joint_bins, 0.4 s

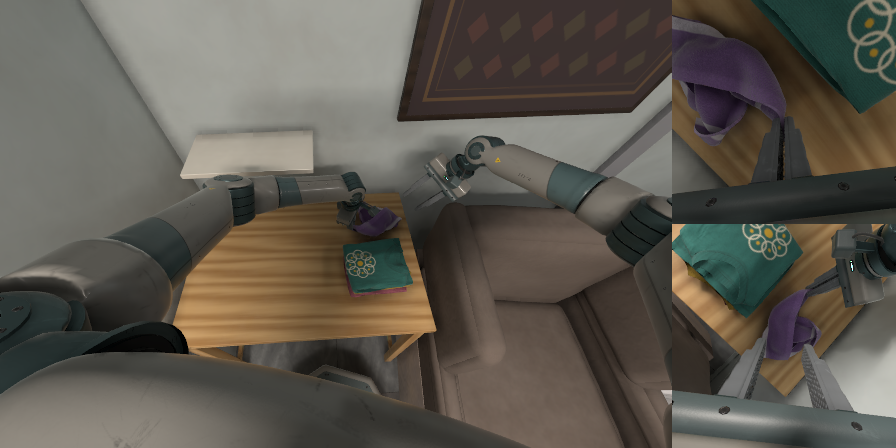R joints 72 28 -90 70 -82 57 -116, 724 -91 232, 5 46 -89, 48 77 43, 50. L joints 57 17 -86 65 55 -65 132, 690 103 65, 17 -1 -99, -96 21 -16, 4. Torso joints 935. Base. Head 14 54. Camera 129 17 870, 56 14 -81, 25 -97 0

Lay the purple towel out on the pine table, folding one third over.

128 128 128 128 128 128 128 99 130 150 132 180 96 119 167 11 128 128 128 128 128 128
